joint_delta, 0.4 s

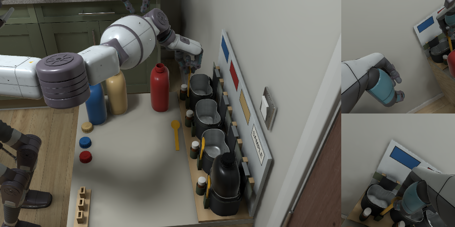R joints 130 20 -104 91 -122 66 -100, 856 78 209, 9 1 -100, 99 4 9, 0, tips 21 48 152, 25 68 155, 9 55 80. L joints 120 85 -80 131 59 -71 57, 629 387 284, 15 2 -99, -98 -11 -15, 23, tips 21 -36 153, 29 -80 155, 5 -80 155. Torso joints 415. Base. Camera 816 -1060 1102, -2 71 -70, 100 4 1

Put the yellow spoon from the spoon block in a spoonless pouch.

R494500497501492497506500t501512496i502488496m500500500 Lt500500500i500499500m500500500
